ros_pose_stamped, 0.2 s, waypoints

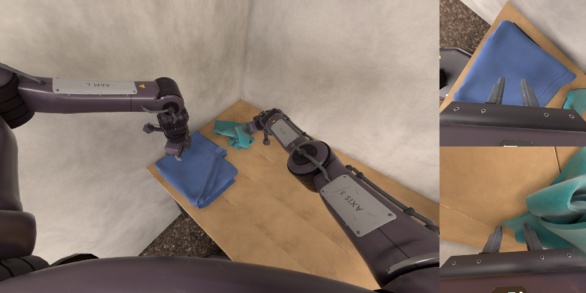R 777 -103 799, 52 21 -82, -38 93 0, 40. L 500 196 917, 11 9 -99, 99 -9 10, 30. Base. Head 6 52. Camera 133 8 1452, 61 6 -79, 10 -100 0
right_pose: {position: {x: 0.7771, y: -0.1026, z: 0.7993}, orientation: {x: -0.182, y: 0.937, z: 0.058, w: 0.291}}
right_gripper: {position: 0.0401}
left_pose: {position: {x: 0.5004, y: 0.1960, z: 0.9173}, orientation: {x: 0.734, y: 0.676, z: 0.070, w: 0.005}}
left_gripper: {position: 0.0301}
base: {forward: 0.0000, left: 0.0000, turn_left: 0.000}
head: {pan: 0.098, tilt: 0.900}

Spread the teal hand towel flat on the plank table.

right_pose: {position: {x: 0.7771, y: -0.1028, z: 0.7985}, orientation: {x: -0.182, y: 0.937, z: 0.057, w: 0.291}}
left_pose: {position: {x: 0.5004, y: 0.1958, z: 0.9173}, orientation: {x: 0.734, y: 0.675, z: 0.070, w: 0.005}}
head: {pan: 0.100, tilt: 0.900}
